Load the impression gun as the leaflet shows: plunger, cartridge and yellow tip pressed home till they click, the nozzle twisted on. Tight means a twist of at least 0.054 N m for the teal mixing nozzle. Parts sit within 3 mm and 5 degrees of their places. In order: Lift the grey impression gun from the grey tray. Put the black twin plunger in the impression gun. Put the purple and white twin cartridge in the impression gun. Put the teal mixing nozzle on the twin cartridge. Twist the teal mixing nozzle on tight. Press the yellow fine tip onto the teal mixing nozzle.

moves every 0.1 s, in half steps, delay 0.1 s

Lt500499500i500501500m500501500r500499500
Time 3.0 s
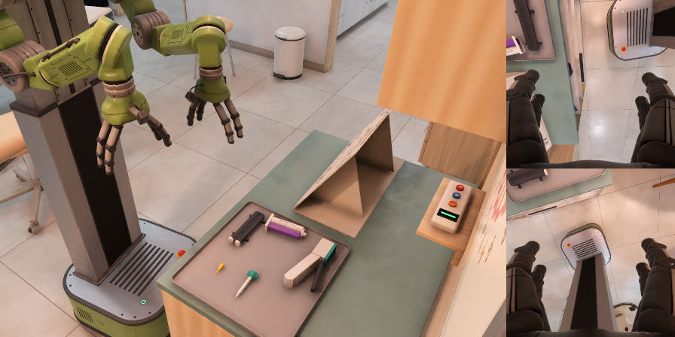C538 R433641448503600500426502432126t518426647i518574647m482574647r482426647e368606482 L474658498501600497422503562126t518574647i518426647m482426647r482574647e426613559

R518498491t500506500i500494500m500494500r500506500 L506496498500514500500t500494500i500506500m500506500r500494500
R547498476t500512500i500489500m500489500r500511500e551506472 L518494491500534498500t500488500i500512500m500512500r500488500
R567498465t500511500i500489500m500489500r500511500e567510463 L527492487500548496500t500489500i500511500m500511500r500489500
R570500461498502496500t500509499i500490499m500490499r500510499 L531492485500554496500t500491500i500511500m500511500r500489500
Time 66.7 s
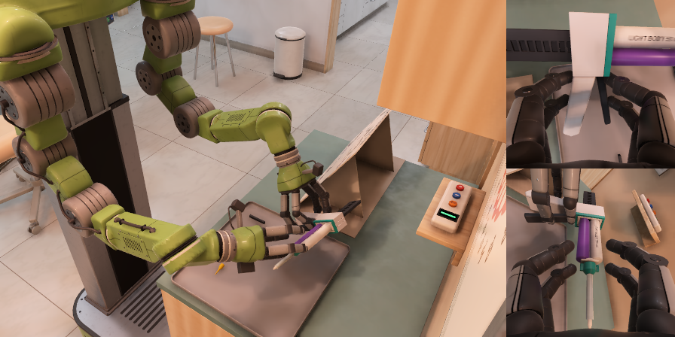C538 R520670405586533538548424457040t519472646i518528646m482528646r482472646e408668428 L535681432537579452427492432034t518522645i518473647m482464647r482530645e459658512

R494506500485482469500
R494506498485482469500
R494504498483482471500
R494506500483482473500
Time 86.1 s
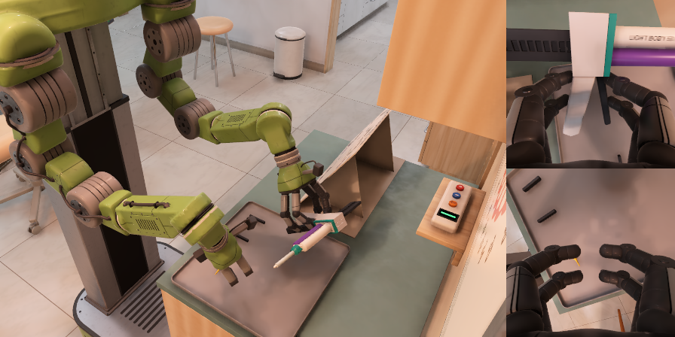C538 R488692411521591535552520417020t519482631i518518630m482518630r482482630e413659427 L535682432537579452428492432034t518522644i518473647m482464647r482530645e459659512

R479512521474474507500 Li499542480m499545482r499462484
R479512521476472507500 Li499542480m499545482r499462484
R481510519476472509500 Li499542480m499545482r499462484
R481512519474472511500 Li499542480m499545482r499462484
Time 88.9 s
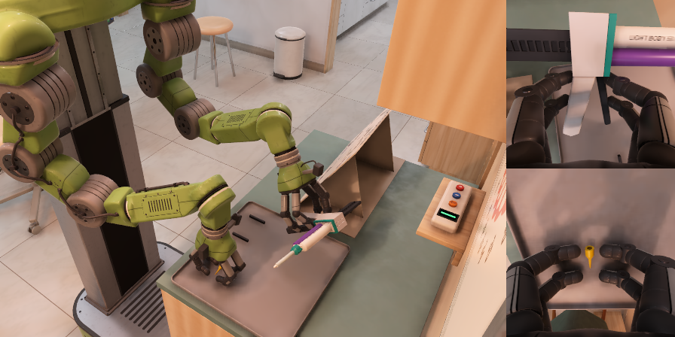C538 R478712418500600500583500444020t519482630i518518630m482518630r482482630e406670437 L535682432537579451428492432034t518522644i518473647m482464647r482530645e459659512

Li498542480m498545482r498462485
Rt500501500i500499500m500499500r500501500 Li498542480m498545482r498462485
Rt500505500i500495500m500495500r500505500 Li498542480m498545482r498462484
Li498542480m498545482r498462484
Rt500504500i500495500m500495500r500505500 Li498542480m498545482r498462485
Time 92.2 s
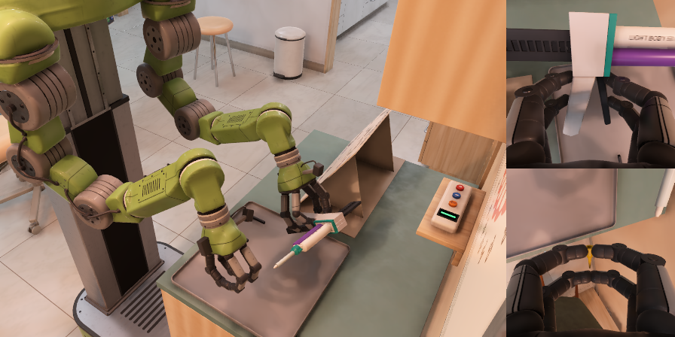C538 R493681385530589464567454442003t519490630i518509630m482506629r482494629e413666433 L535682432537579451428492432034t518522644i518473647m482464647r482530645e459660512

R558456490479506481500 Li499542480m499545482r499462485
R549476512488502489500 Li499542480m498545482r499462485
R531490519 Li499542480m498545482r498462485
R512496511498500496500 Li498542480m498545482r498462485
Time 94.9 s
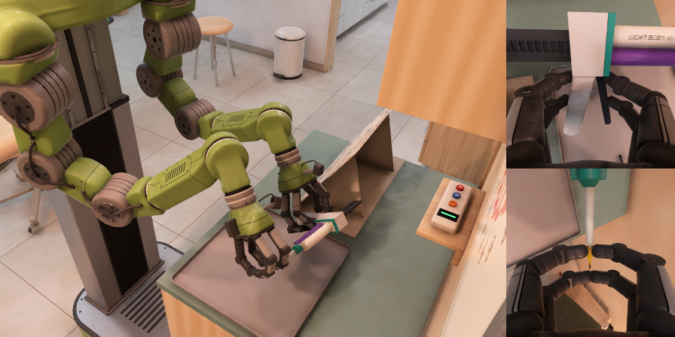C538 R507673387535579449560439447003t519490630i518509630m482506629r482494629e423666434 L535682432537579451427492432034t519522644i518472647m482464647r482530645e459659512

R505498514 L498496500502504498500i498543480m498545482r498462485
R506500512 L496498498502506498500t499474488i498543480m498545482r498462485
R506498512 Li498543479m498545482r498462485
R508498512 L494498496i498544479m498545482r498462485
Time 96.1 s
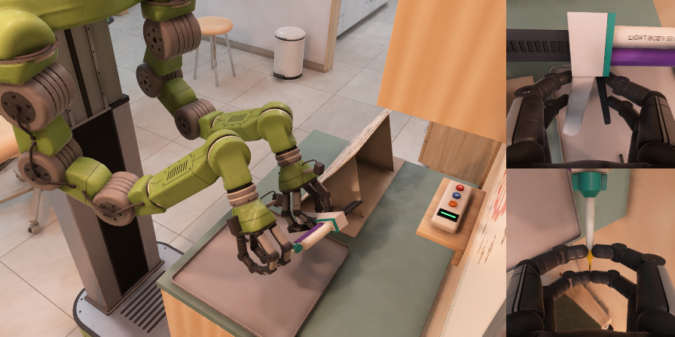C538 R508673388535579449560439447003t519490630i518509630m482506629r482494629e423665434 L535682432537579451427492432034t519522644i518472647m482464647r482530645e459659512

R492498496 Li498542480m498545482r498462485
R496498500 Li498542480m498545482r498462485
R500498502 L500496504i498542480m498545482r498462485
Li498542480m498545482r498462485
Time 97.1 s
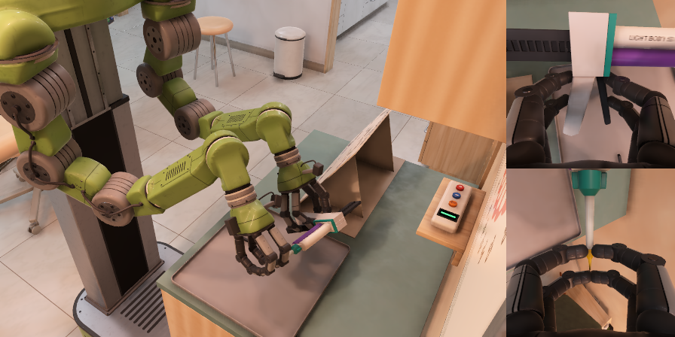C538 R507673388535579449560439447003t519490630i518509631m482506629r482494629e423665434 L534681432537579451427492432034t519522644i518473647m482464647r482530645e459659512

Rt500498500 Li498542480m498545482r498462485
Ri500502500m500502500r500498500 Li498542480m498545482r498462485
Rt500498500i500502500m500502500r500497500 Li498542480m498545482r498462485
Rt500494499i500507499m500508500r500492500 Li498542480m498545482r498462485
Rt500492500i500509499m500511500r500489500 Li498542480m498545482r498462485
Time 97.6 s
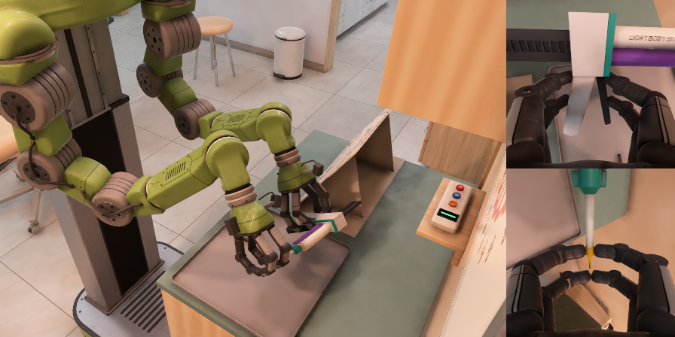C538 R507673388535579449560439447008t519488631i518511631m482508630r482492630e423665434 L535681432537579452427492432034t519522644i518472647m482464647r482530645e459659512

Ri500507500m500510501r500491501 Li498542480m498545482r498462485
Rr500494501 Li498542480m498545482r498462485
Li498542480m498545482r498462485
Li498542480m498545482r498462485
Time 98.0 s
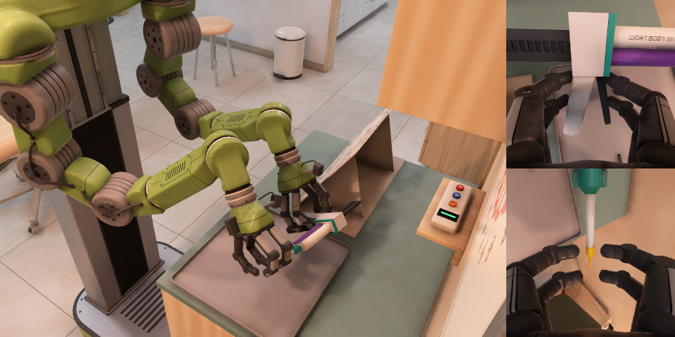C538 R507673388535579449560439447023t519480631i518519631m482519630r482481630e423665434 L535681432537579452428492432034t519522644i518472647m482464647r482530645e459659512

R496496502 Li498542480m498545482r498462485
R494490506 Li498542480m498545482r498462485
R490484510 Li498542480m498545482r498462485
R489476516 Li498542480m498545482r498462485
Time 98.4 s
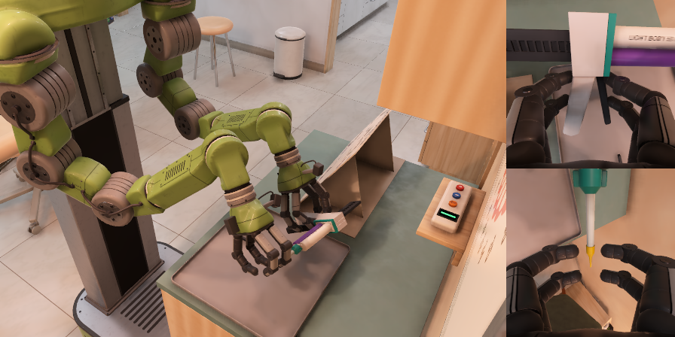C538 R507672388535579449560439447024t519480631i518520631m482520631r482480631e422665435 L535681432537579452428492432034t519522644i518472647m482464647r482530645e459659512

R489474516 Li498542480m498545482r498462485
R492484510 Li498542480m498545482r498462485
Li498542480m498545482r498462485
Li498542480m498545482r498462485
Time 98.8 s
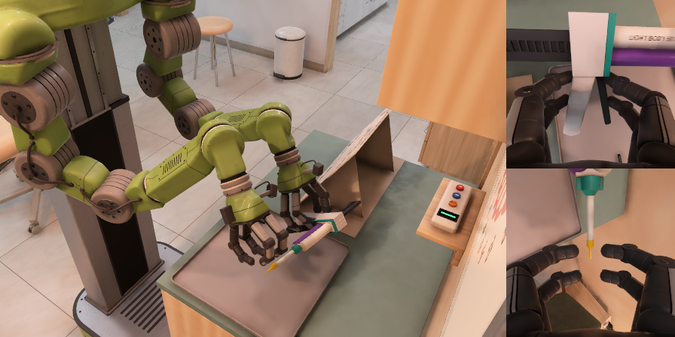C538 R505668391535578449560439448024t519480631i518520631m482520631r482480631e422664435 L535681432537579452428492432034t519522644i518472647m482464647r482530645e459659512

Li498542480m498545482r498462485
R494496500 L498502500502500502500i498542480m498545482r498462485
R484488499 L492514500512502509500i498542480m498545482r498462485
R474482497 L488526498523504517500i498542480m498545482r498462485
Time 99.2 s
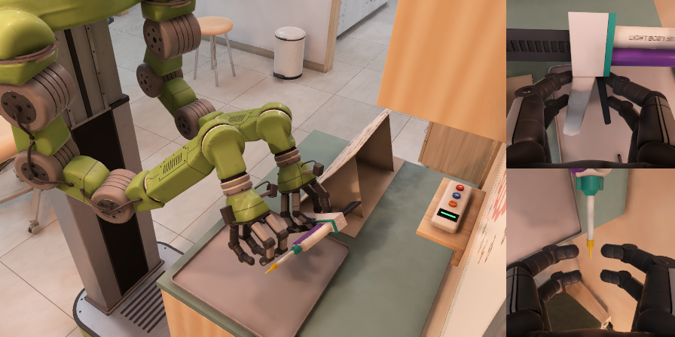C538 R505668391535579449560439447024t519480631i518520631m482520631r482480631e422664435 L535682432536580452428492431034t519522644i518472647m482464647r482530645e459659512

R470480495 L486532497527504523500i498542480m498545482r498462485
R470482493 L486532497527504523500i498542480m498545482r498462485
R470480493e498504496 L486532497527504523500i498542480m498545482r498462485
R470480495e496500496 L486532499527504523500i498542480m498545482r498462485e523488475
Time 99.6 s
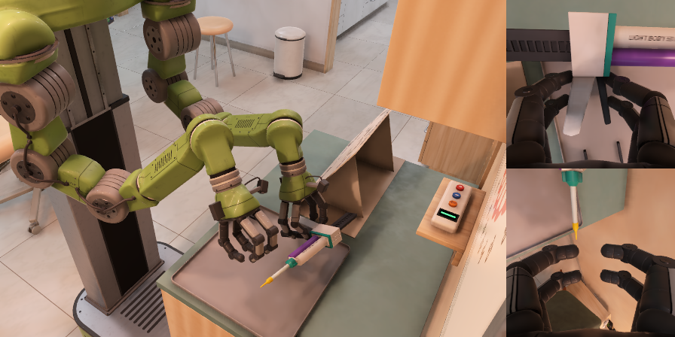C538 R500664390535578449560439447024t519480631i518520631m482520631r482480631e419664435 L532689432523592467427494432034t519522644i518472647m482464647r482530645e466655505

R472480497 L486532499527502523500i498542480m498545482r498462485
R470480497 L488530497527502523500i498542480m498545482r498462485
R470480495500500502500 L488532497527504521500i498542480m498545482r498462485
R470480495e498496498 L488530498523504517500i498542480m498545482r498462485e528468463
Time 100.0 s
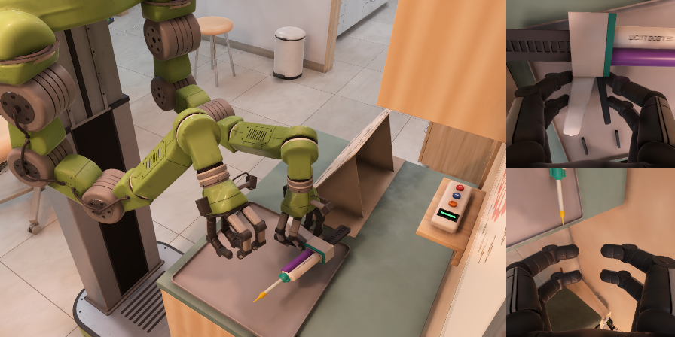C538 R494660389535578449560439448024t519480631i518520631m482520631r482480631e417664435 L529697432506599486426495433034t519522644i518472647m482464647r482530645e473650495

R470480495 L490524500514502511500i498542480m498545482r498462485
R470480495 L494520502i498542480m498545482r498462485
R470480497 L496520502500500502500i498542480m498545482r498462485
R474482497 L498516502i498542480m498545482r498462485
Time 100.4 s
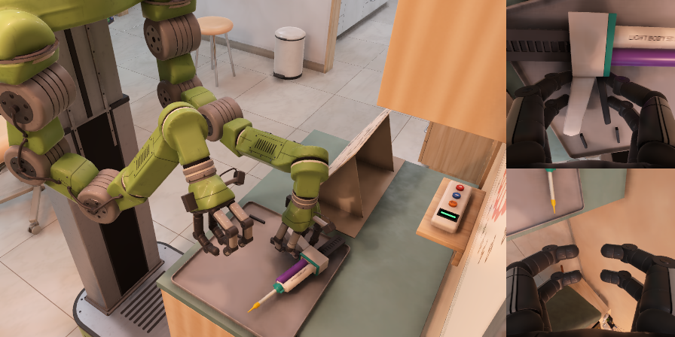C538 R488656387535579449560440448024t519480631i518520631m482520631r482480631e415663435 L527704432496600498426496433034t519522644i518472647m482464647r482530645e477646490

R484490499 L500508502i498542480m498545482r498462485
Li498542480m498545482r498462485
Li498542480m498545482r498462485
R500498502 Li498542480m498545482r498462485
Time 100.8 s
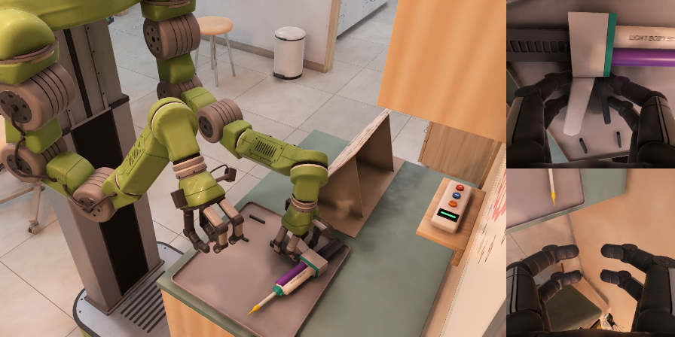C538 R484654387535579449560440447024t519480631i518520631m482520631r482480631e413662434 L527706432496600498425496433034t519522644i518472647m482464647r482531645e477647490

L500500500t500482493i499529489m499531491r499474492
Lt500496499i500507499m500508499r500493499
Lt500501500i500499500m500499500r500501500
Lt500501500i500499500m500499500r500501500
L498502502t500501500i500499500m500499500r500501500
Lt500502500i500499500m500498500r500501500
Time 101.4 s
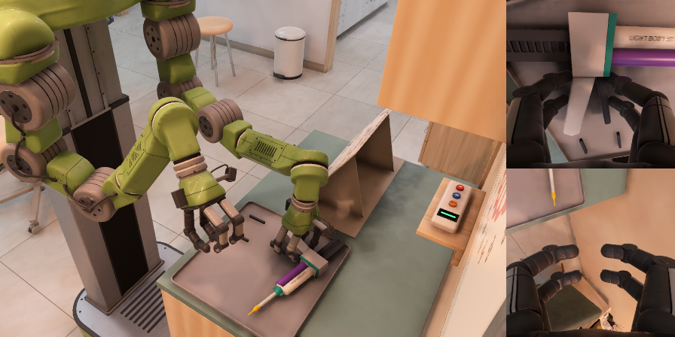C538 R484654387534579449560440447024t519480631i518520631m482520631r482480631e414662434 L527706431496600498425496433039t519525645i518470647m482462647r482533645e477647490

Lt500510501i500491500m500494500r500506501
Lt500516501i500485499m500490499r500513501
Lt500513501i500489499m500493499r500510501
Li500495500m500498500r500504501
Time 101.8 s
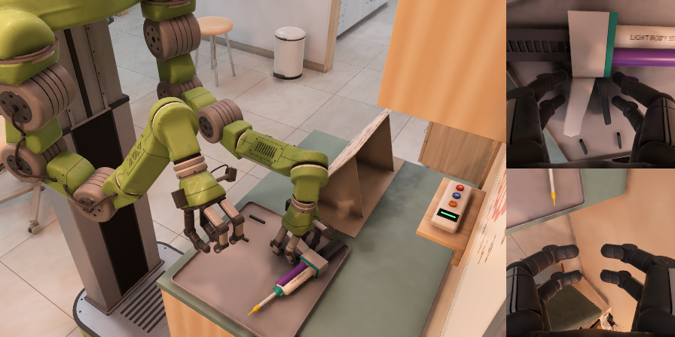C538 R484654387534579449560440447024t519480631i518520631m482520631r482480631e414662434 L527706432496600498426496433062t519537646i518460647m482455647r482542646e477647490

Lm500502500r500499500
Lt500501501i500501500m500504500r500498500
L498488500m500504500
L498462500
L498436502498500496500
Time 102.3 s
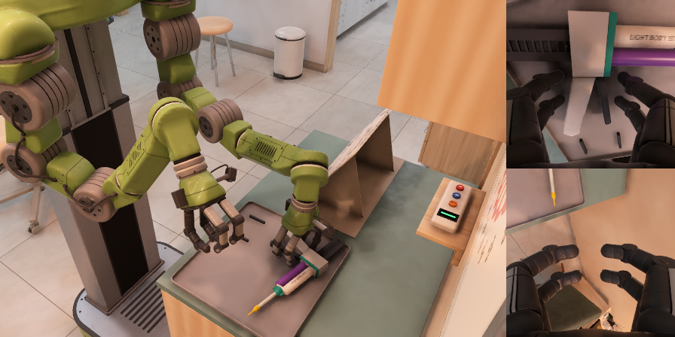C538 R484654387534579449560440447024t519480631i518520631m482520631r482480631e414662434 L527705432496600498426496433068t519541647i518458647m482457647r482543647e477647490

L498426502494500488500
L496426502487500481500
L494426502483500475500e465510529
Re496496500 L496426504481500471500e465526529
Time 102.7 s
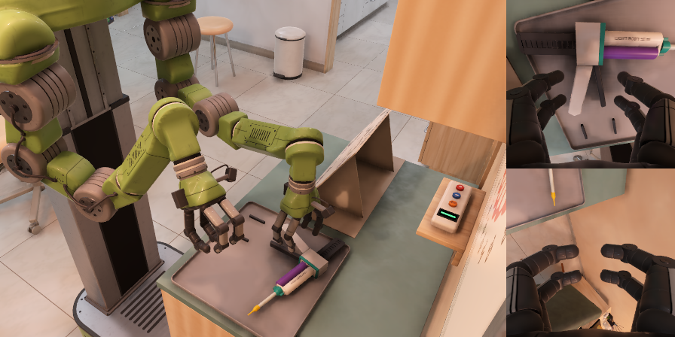C538 R484654387534579449560440447024t519480631i518520631m482520631r482480631e414662434 L527691431504600492425498434067t519542647i518458647m482458647r482542647e474644493

L496426504481500469500
L496434504483500473500
L496464502489500484500
hold
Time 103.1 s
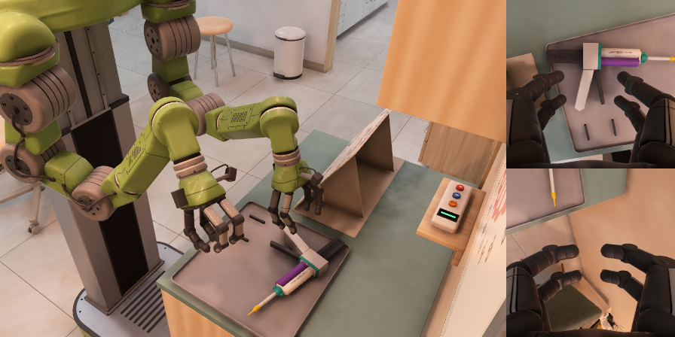C538 R484654387534579449560440447024t519480631i518520631m482520631r482480631e413661435 L527676432525594478426505433067t519542647i518458647m482458647r482542647e466648500

R500500500 L500500500
hold
hold
hold
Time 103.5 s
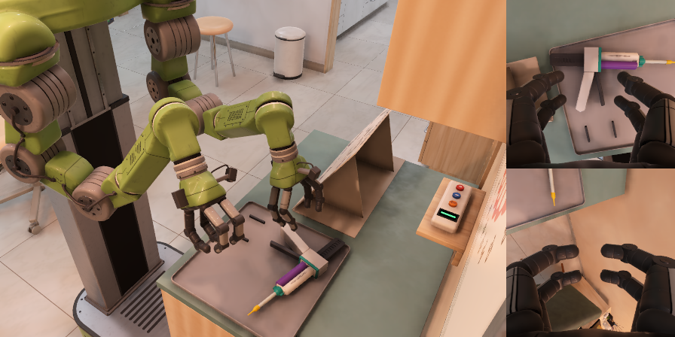C538 R484654387534579449560440447024t519480631i518520631m482520631r482480631e413661435 L527675432527593477426505433067t519542647i518458647m482458647r482542647e466648500

L498498502
hold
hold
hold
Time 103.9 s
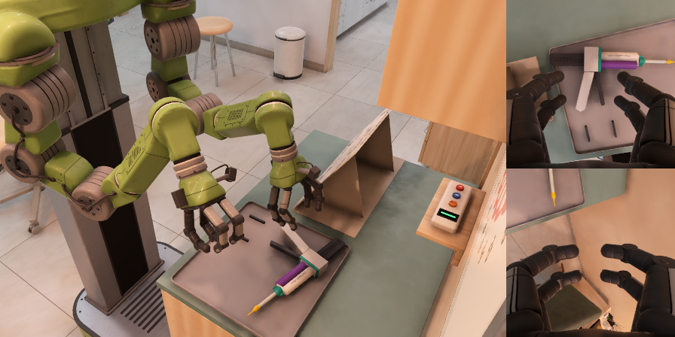C538 R484654387534579449560440447024t519480631i518520631m482520631r482480631e413661435 L527675432527593477426505433067t519542647i518458647m482458647r482542647e466648500

hold
hold
hold
hold
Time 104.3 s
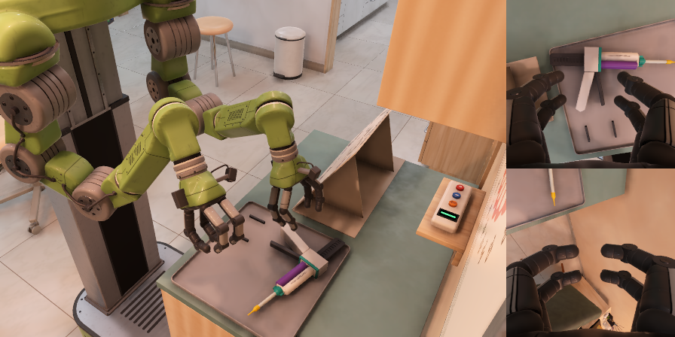C538 R484654387534579449560440447024t519480631i518520631m482520631r482480631e413661435 L527675432527594477426505433067t519542647i518458647m482458647r482542647e466648500

hold
hold
hold
hold
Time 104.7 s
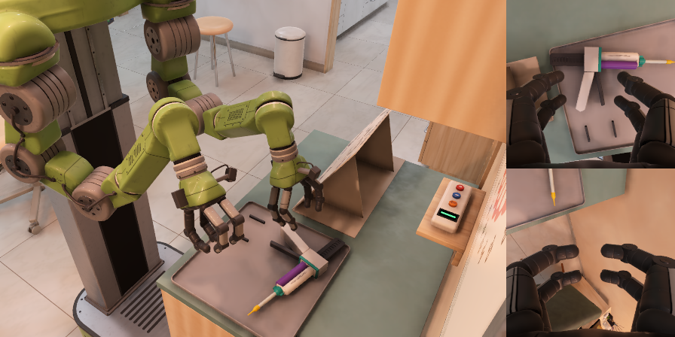C538 R484654387534579449560440447024t519480631i518520631m482520631r482480631e413661435 L527675432527594477426505433067t519542647i518458647m482458647r482542647e466648500

done
